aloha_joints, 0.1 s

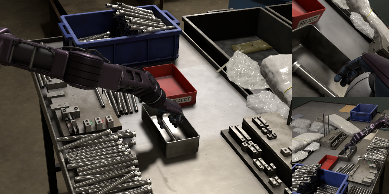R joints 88 45 -120 82 -126 34 -115, 600 -236 37, 0 1 -100, 100 0 0, 29, tips 13 19 104, 20 59 105, 5 61 105, -8 34 55, -18 33 50. Torso joints 710. Camera 95 -1388 906, 30 80 -52, 94 -34 2
[1.538, 0.780, -2.092, 1.436, -2.200, 0.597, -2.001, 0.36, 0.013, 0.019, 0.104, 0.020, 0.059, 0.105, 0.005, 0.061, 0.105, -0.008, 0.034, 0.055, -0.018, 0.033, 0.050, 0.710]

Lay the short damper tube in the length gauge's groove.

[1.492, 0.765, -2.083, 1.405, -2.245, 0.574, -1.970, 0.28, 0.013, 0.025, 0.103, 0.020, 0.056, 0.104, 0.005, 0.059, 0.104, -0.009, 0.034, 0.055, -0.018, 0.033, 0.049, 0.710]
